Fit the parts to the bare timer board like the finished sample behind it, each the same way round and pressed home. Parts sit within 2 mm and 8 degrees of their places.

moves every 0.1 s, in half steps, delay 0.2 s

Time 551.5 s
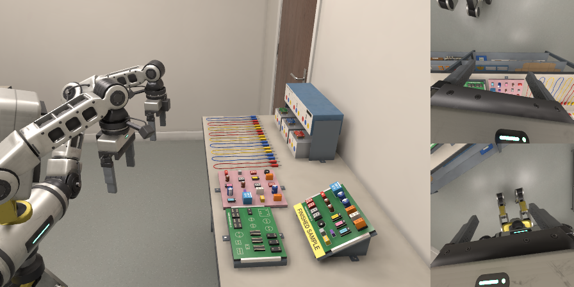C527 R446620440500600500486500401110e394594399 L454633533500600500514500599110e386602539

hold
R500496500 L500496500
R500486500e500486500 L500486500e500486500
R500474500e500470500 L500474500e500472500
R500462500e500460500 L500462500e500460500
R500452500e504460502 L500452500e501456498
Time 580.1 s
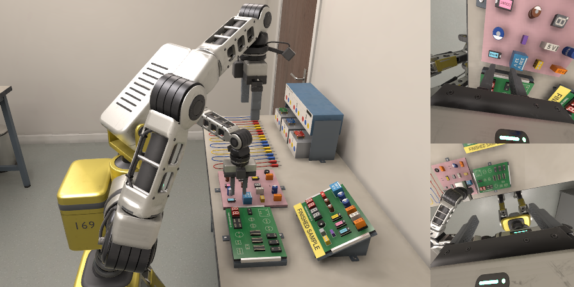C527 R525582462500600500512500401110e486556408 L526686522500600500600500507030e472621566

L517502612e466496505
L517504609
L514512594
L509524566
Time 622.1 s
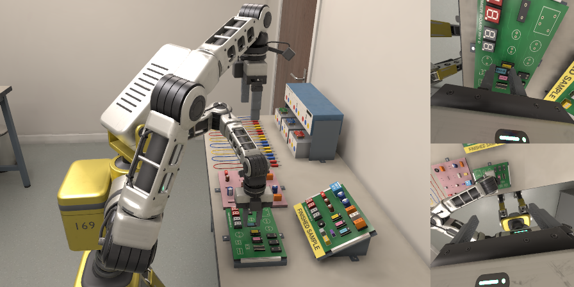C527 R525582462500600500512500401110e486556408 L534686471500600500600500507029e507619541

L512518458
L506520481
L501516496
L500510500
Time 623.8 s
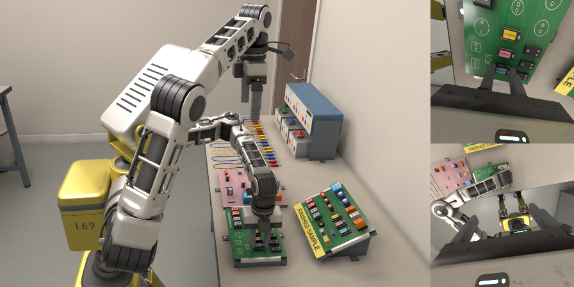C527 R525582461500600500512500401110e486557408 L538691458500600500600500507029e517622525

L500512500
L500518500
L500518500
hold
L499518502
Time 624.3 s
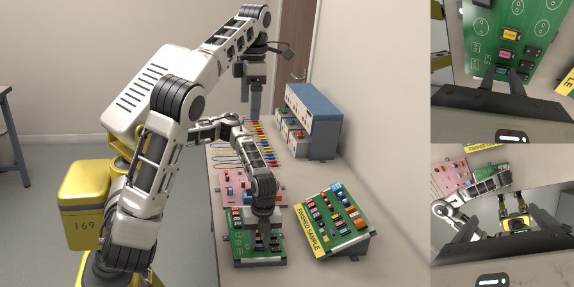C527 R524582462500600500512500401110e486556408 L538691458501600500600499507029e517623525

hold
L499520502
L500528500
L500536500
L500538500
L500536500
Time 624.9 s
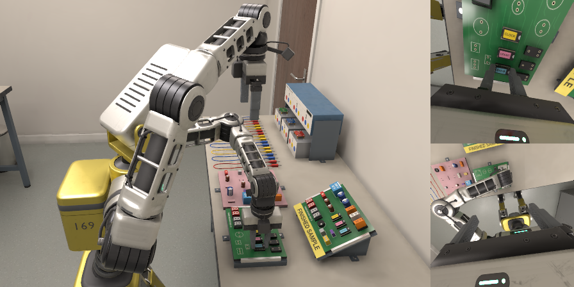C527 R524582462500600500512500401110e486556408 L538692458501600500600499507029e517623525

hold
hold
L500524500
L500512500
L500504500
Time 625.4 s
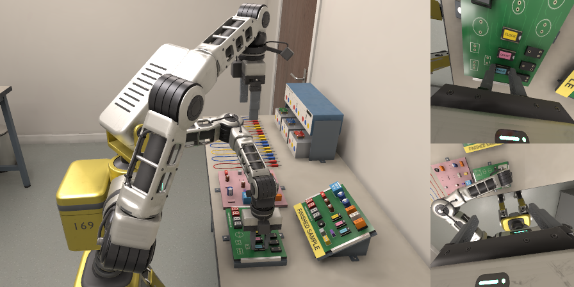C527 R524582462500600500512500401110e486556408 L538693458501600500600499507029e517624525

L500500500
L500498500
hold
hold
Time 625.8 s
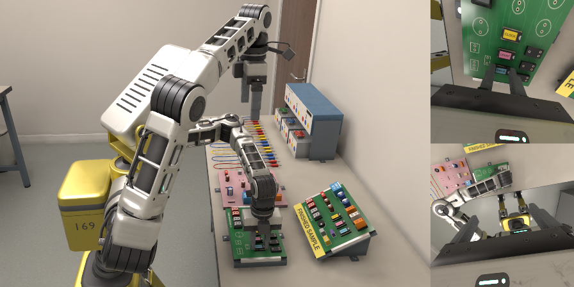C527 R525582461500600500512500401110e486557408 L538693458501600500600499507029e517624525

L500498500500500503510
L500498500500500503506
L500498500500500500500
hold
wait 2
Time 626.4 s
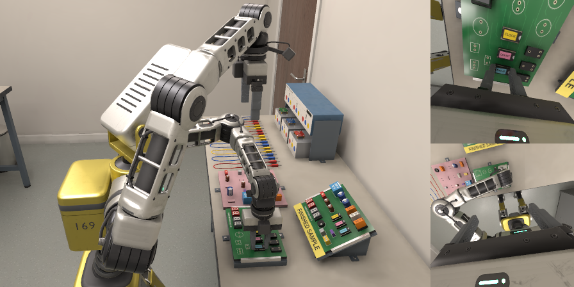C527 R525582462500600500512500401110e486557408 L538693458500600500600500507029e517624525

L500492503
L499480507
L498472524
L495474551e477480546
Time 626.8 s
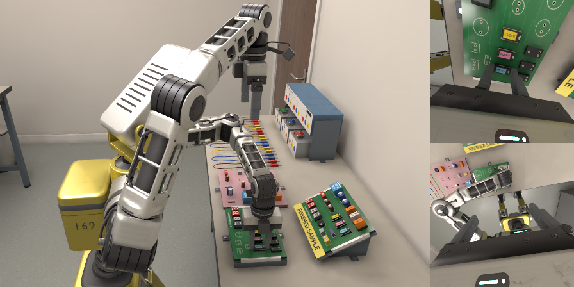C527 R525582462500600500512500401110e486557408 L538692458500600500600500507035e517623525

L495482580e461482567
L494494603e447488581
L492500614502500501494
L492500617
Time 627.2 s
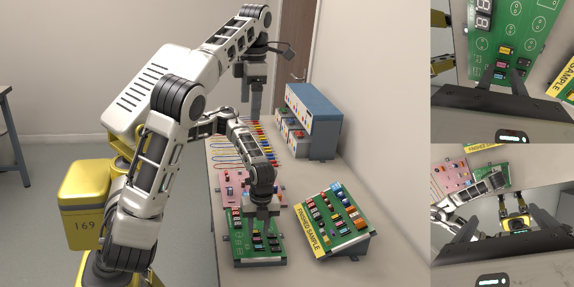C527 R525582461500600500512500401110e486556408 L537686468501600500600499507035e512619535

L492500617500502500495
L492500617
L493502615502500501494
L493502615502500501500e424502546
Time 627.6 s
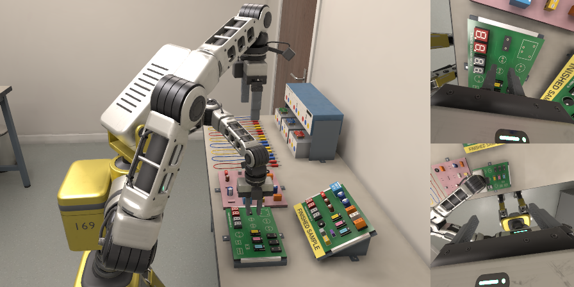C527 R525582462500600500512500401110e486557408 L536686493500600500600500507024e496619552

L493500615e425496538
L493500613
L493508597
L496516573
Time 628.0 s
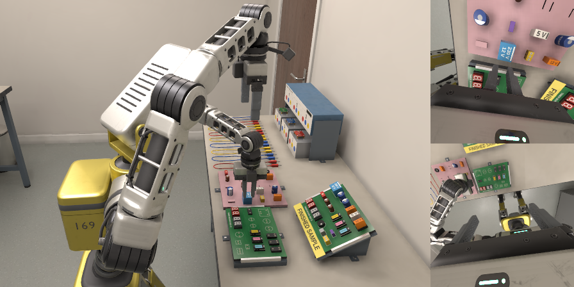C527 R525582462500600500512500401110e486556408 L534686518500600500600500507018e479620563

L498520546
L497522521
L500518506
L502512501
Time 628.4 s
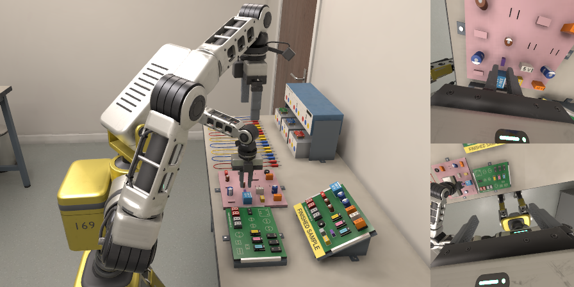C527 R525582462500600500512500401110e486556408 L533689534500600500600500507018e470622567

L500506500
L500504500
hold
hold
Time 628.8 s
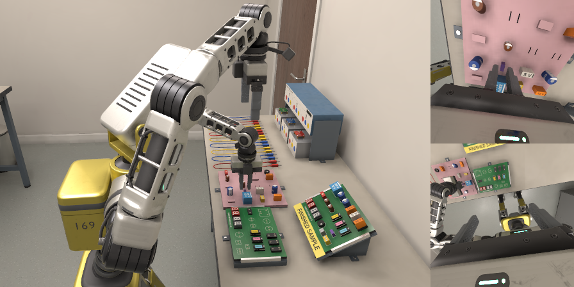C527 R525582462500600500512500401110e486556408 L533692535500600500600500506018e470622567

hold
L500508500
L500516500
L500520500
L501518498
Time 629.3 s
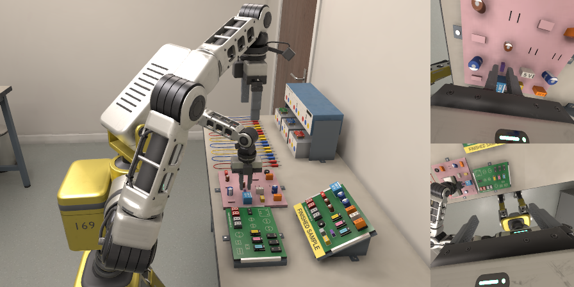C527 R525582462500600500512500401110e486556408 L533693535500600500600500507018e470623567

hold
L500504500500500500481
hold
hold
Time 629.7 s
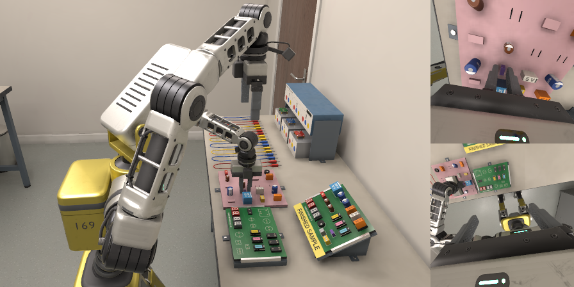C527 R525582462500600500512500401110e486556408 L533696535500600500600500507018e471623566

hold
L500498500
L500484500
L498468499
L500452497
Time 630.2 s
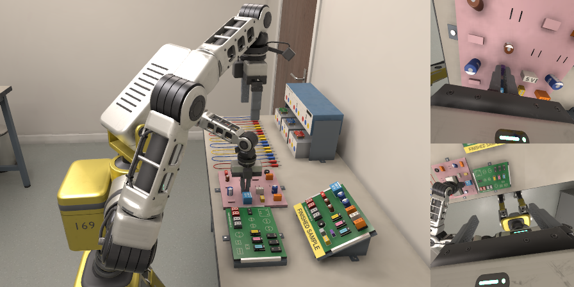C527 R525582462500600500512500401110e486556408 L533696535500600500600500507007e470623566

L499446492
L499458467
L497476439e526488491
L497490411e546486484
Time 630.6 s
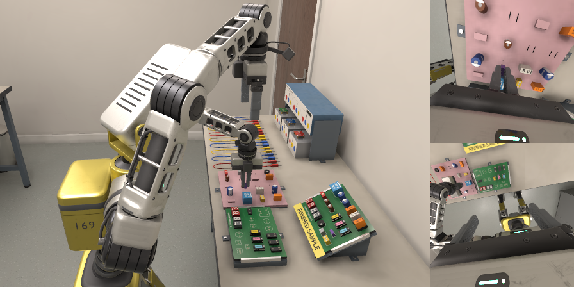C527 R525582462500600500512500401110e486556408 L533687534500600500600500507007e469622567

L496498388e559488477
L494500379
L493500376
L493500376
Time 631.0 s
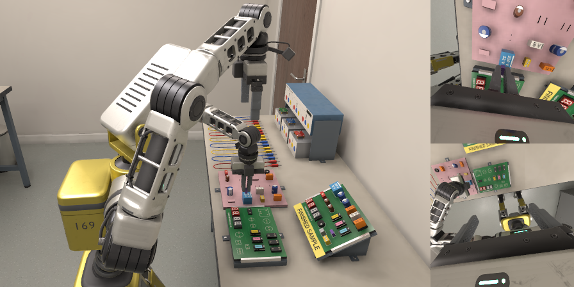C527 R525582462500600500512500401110e486557408 L532684516500600500600500506007e478619563

L493502376
L493502376e585494425
L493500376
L494500384498498499500
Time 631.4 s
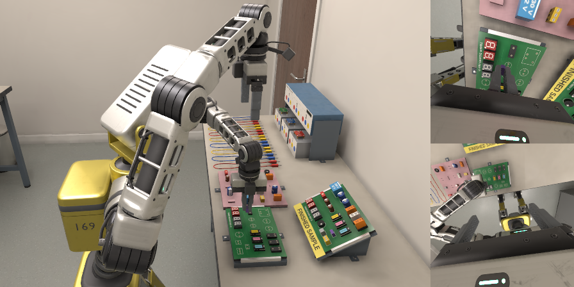C527 R525582462500600500512500401110e486557408 L531684490500600501600500506007e496619552

L495502398
L497510429
L500518460
L499524486
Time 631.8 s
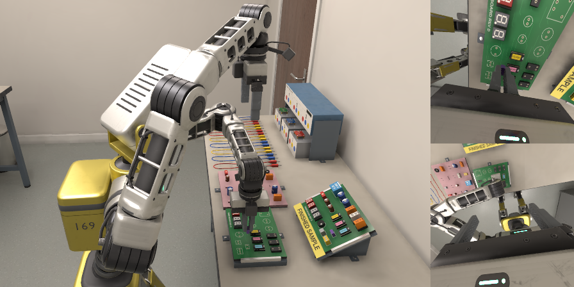C527 R525582461500600500512500401110e486557408 L529684465500600501600500507007e512618534

L500524497
L500518500
L500512500
hold
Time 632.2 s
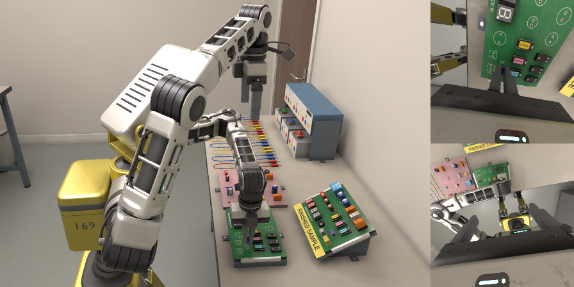C527 R525582462500600500512500401110e486557408 L529689460500600500600500507007e515621529

hold
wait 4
L500502503
hold
L500504500
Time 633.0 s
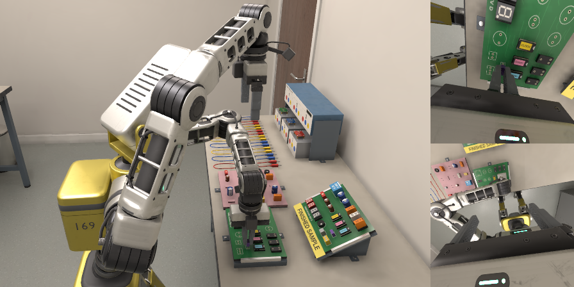C527 R525582462500600500512500401110e486557408 L529690460501600500600499507007e515622529

hold
L500502500500502500500
L500502500
L500506500
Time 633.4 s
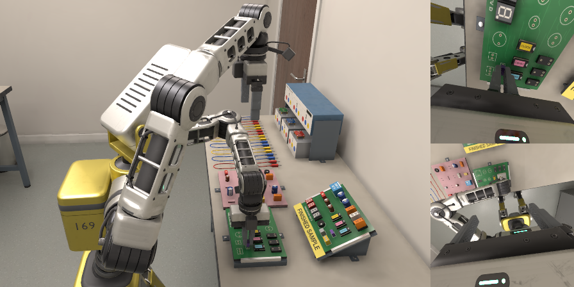C527 R525582462500600500512500401110e486557408 L529691460500600500600500507007e515622529

L500512500
L500518500e503502497
L500522500
L500522500
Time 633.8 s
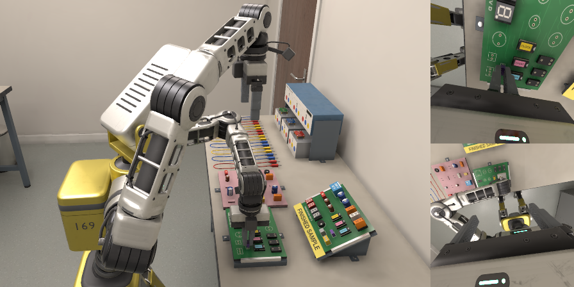C527 R525582462500600500512500401110e486557408 L529691460501600500600499507007e515623529

L500524500
L500528500
hold
L500526500
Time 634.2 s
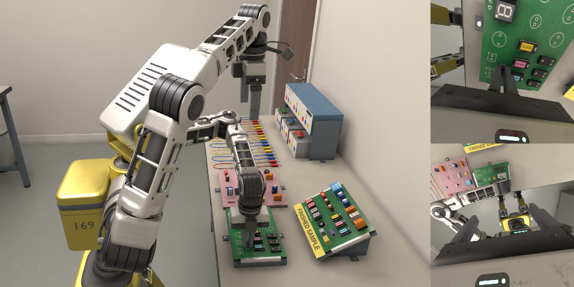C527 R524582462500600500512500401110e486556408 L529692460501600500600499507007e515622529

L499518502
L499510502
L500504500
L500500500
L500498500
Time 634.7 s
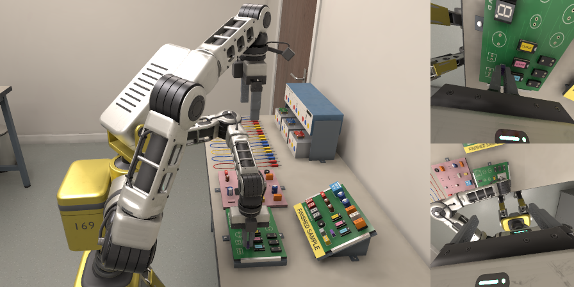C527 R525582461500600500512500401110e486556408 L529692460501600500600499507007e515622529

hold
hold
L500498500500500500510
L500498500500500500506
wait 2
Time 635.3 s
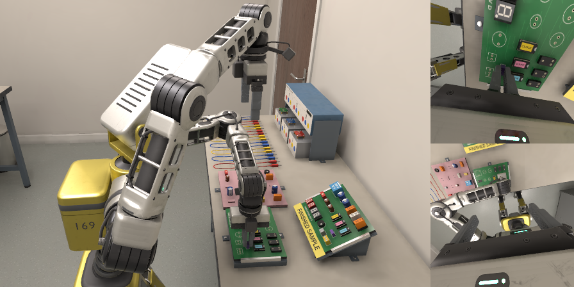C527 R525582462500600500512500401110e486556408 L529692460500600500600500507013e515623529

L500492503
L500476503
L503470515
L510476538
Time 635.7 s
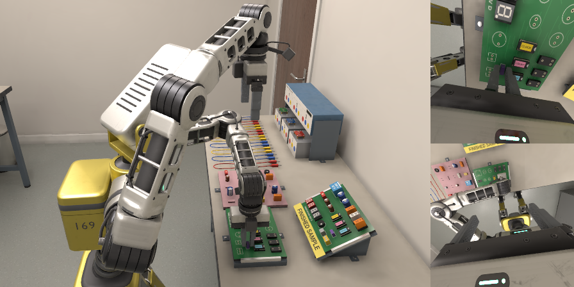C527 R525582462500600500512500401110e486556408 L529691460500600500600500507013e515622529

L518486568
L526494596
L530498615e439492577
L533500621
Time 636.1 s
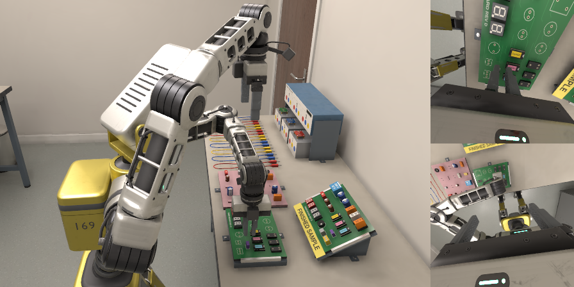C527 R525582461500600500512500401110e486556408 L531686468501600500600499507013e510620536

L532500620502500501505
L532502620
L532500620500500500504
L531500621
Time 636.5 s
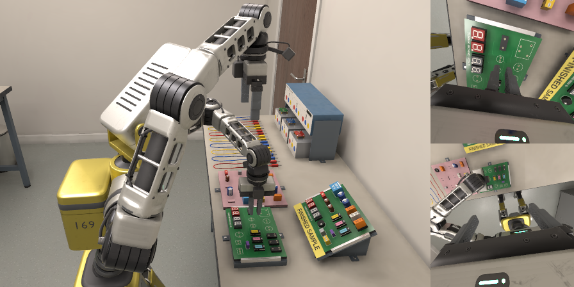C527 R525582462500600500512500401110e486556408 L538686493500600500600500507018e497619551

L531500621501500498504e455496528
L532500620
L535500619501500498504
L532500620
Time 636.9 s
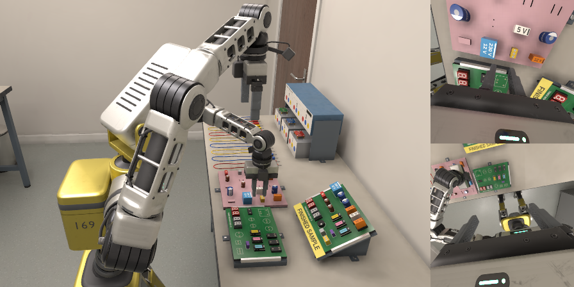C527 R525582462500600500512500401110e486556408 L545686519500600499600500507026e486620560

L532500620
L532500620
L532502617
L531502611502500501500e528500482
